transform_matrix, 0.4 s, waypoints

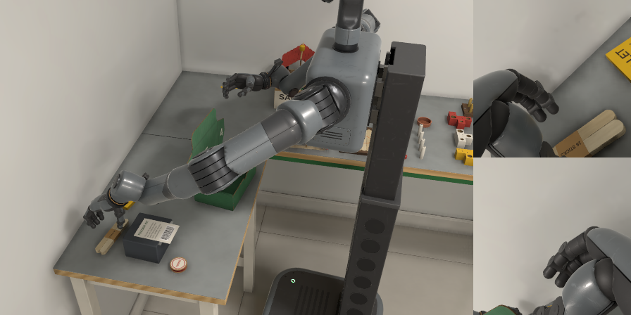R 435 -236 250, 14 99 -8, 98 -13 12, 34, tips 17 21 124, 26 72 125, 6 72 124, -15 73 121. L 662 318 62, 1 0 -100, -100 9 -1, 56, tips 17 -12 124, 27 -83 125, 6 -85 125, -16 -84 121. Base. Camera -43 1265 1152, 24 -76 -61, -96 -30 -1
right matrix: -0.106 0.985 0.138 0.435 0.092 -0.129 0.987 -0.236 0.990 0.118 -0.077 0.250; gripper: 0.034; thumb: 0.017 0.021 0.124; index: 0.026 0.072 0.125; middle: 0.006 0.072 0.124; ring: -0.015 0.073 0.121
left matrix: -0.086 -0.996 0.007 0.662 -0.996 0.086 -0.004 0.318 0.004 -0.007 -1.000 0.062; gripper: 0.056; thumb: 0.017 -0.012 0.124; index: 0.027 -0.083 0.125; middle: 0.006 -0.085 0.125; ring: -0.016 -0.084 0.121
base: 0.000 0.000 0.000

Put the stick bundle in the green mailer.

right matrix: -0.107 0.985 0.138 0.435 0.092 -0.128 0.988 -0.236 0.990 0.118 -0.076 0.250
left matrix: -0.068 -0.998 0.006 0.658 -0.998 0.068 -0.004 0.320 0.004 -0.007 -1.000 0.014; gripper: 0.039; thumb: 0.017 -0.026 0.123; index: 0.026 -0.073 0.125; middle: 0.006 -0.077 0.124; ring: -0.016 -0.080 0.121
base: 0.000 0.000 -0.001
